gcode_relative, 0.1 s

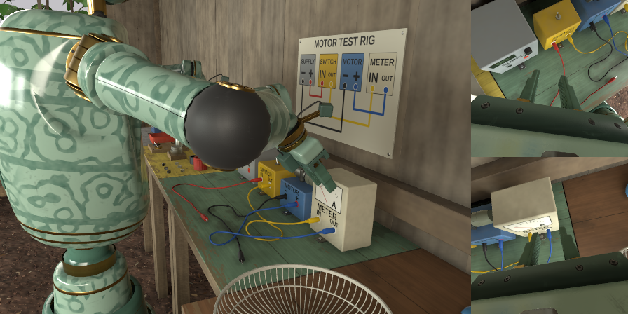R 474 -295 162, 63 0 -78, -1 -100 0, 34. L 426 193 189, 39 -35 -85, -67 -75 0, 34. Base. Camera 43 -893 406, 35 90 -26, 93 -36 0

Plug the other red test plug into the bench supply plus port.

T1 G91 G1 X1.2 Y-5.4 Z19.4 A0.1 B1.4 C-0.2 S34.3
T2 G91 G1 X-9.3 Y-15.3 Z-8.2 A-0.2 B-0.4 C-4.1 S34.3
